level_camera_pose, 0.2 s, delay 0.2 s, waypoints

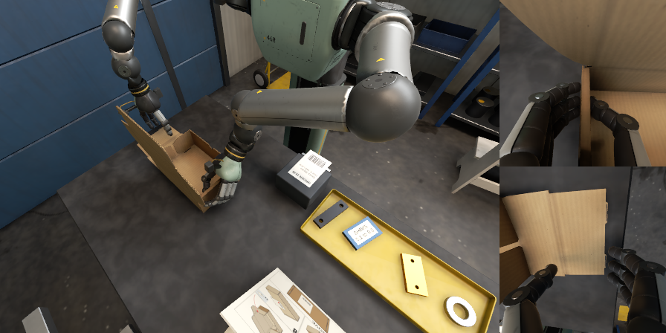R -357 591 603, 11 99 -9, -72 14 68, 79, tips 0 -49 145, 23 47 147, 0 48 147, -23 47 147. L -145 592 301, -51 69 -51, -70 0 71, 6, tips 0 13 144, 23 -11 146, 0 -10 145, -23 -10 146. Base. Camera 632, -4 82 57, 100 5 0
R411648401511599491428514568079t500500500i500500500m500500500r500500500 L464648325449569449430500571006t500500500i500500500m500500500r500500500 B500500500

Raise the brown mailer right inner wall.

R411651400510599490431514571079i500501500r500501500 L464651325447566446430502571000t500494497i500502499m500502499r500502499
